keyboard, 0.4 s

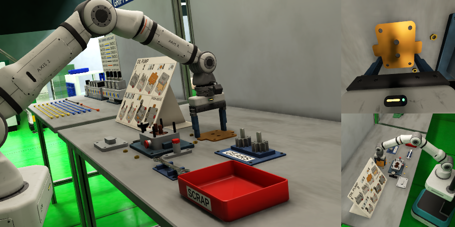R 93 289 1253, 0 100 0, -90 0 -43, 90. Camera 301, -2 17 99, 99 13 0

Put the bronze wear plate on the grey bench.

> f2 s1 z15
